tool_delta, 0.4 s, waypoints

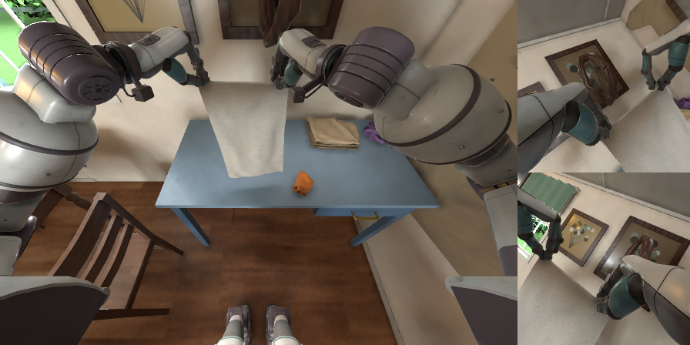R 54 208 480, -24 77 59, -28 -63 72, 0, tips 21 45 154, 31 65 155, 6 61 154. L -152 206 482, 30 77 56, -36 64 -68, 0, tips 20 -48 154, 31 -58 153, 5 -62 155. Base. Head 0 52. Camera 1543, 0 79 61, 100 0 0

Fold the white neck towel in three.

R500500501500500500500t502521493i499486494m501494497 L500501500500500500500t503482494i499508497m501507496 B500499500 E501500
